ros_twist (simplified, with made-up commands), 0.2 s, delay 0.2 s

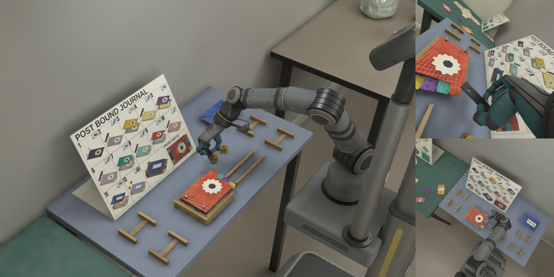R 464 211 76, -1 1 -100, 50 86 0, 6, tips 15 25 91, 15 50 92, 5 38 53. Base. Camera -297 1306 1264, 44 -63 -64, -80 -60 4

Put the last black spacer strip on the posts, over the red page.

twist: {linear: {x: -0.095, y: 0.194, z: -0.008}, angular: {x: 0.02, y: 0.00, z: 0.63}}
gripper: {position: 0.000}
thumb: {thumb_x: 0.000, thumb_y: 0.000, thumb_z: 0.000}
index: {index_x: 0.000, index_y: 0.000, index_z: 0.000}
middle: {middle_x: 0.000, middle_y: 0.000, middle_z: 0.000}
cmd_vel: {linear: {x: 0.000, y: 0.000}, angular: {z: 0.00}}
